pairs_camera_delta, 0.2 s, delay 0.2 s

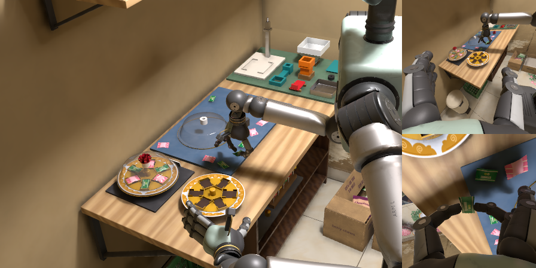R 138 71 1901, 6 79 61, -68 -41 60, 21, tips 0 -22 129, 23 92 138, 0 16 131, -23 92 138. L 39 205 1241, -11 -37 92, 97 16 18, 126, tips 0 76 145, 23 -74 147, 0 -74 147, -23 -74 147. Camera 1230, -8 -82 -57

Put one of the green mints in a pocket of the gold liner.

R: position x=-49 y=+61 z=-73 rotation rx=-0.6 ry=-6.9 rz=-4.8 grip=-15 thumb thumb_x=+0 thumb_y=+2 thumb_z=-1 index index_x=+0 index_y=+0 index_z=+0 middle middle_x=+0 middle_y=-3 middle_z=-1 ring ring_x=+0 ring_y=+0 ring_z=+0 | L: position x=+0 y=+0 z=+0 rotation rx=+0.0 ry=+0.0 rz=+0.0
